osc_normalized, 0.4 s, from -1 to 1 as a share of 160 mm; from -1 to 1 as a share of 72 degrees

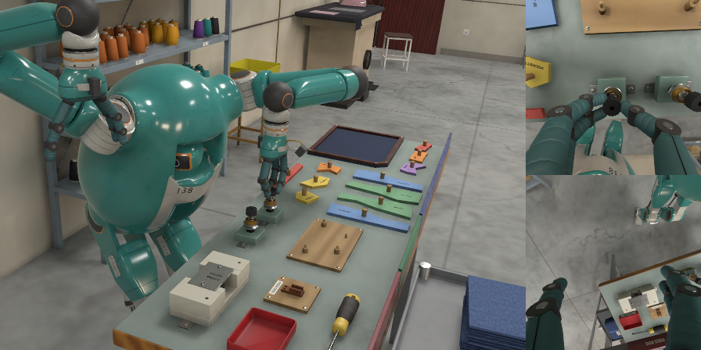R 285 -419 1127, 0 0 -100, 0 100 0, 126, tips 0 -75 146, 12 74 147, -12 74 147. L 378 27 930, 0 -1 -100, 22 -98 1, 16, tips 0 17 145, 12 -17 146, -12 -16 146. Base. Camera 1158 -962 1495, -58 71 -39, 76 65 6

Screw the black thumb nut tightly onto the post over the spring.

[0.000, 0.000, 0.000, 0.000, 0.000, 0.000, -1.00, 0.000, 0.000, 0.000, 0.000, 0.000, 0.000, 0.000, 0.000, 0.000, -0.011, 0.000, -0.001, -0.001, -0.004, -0.662, 0.98, 0.000, 0.000, 0.000, 0.000, 0.000, 0.000, 0.000, 0.000, 0.000, 0.000, 0.000, 0.000]
